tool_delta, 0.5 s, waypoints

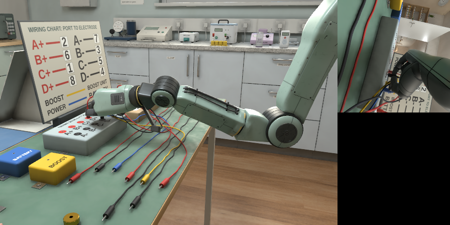R -218 290 905, -45 41 79, -89 -12 -44, 0, tips 21 43 129, 25 66 132, 8 54 76, -14 52 68. Base. Camera 1084, 0 30 95, 100 -1 0

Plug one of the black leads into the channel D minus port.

R515496508501500499500t504518490i503483488m500499501r500500500 B500500500
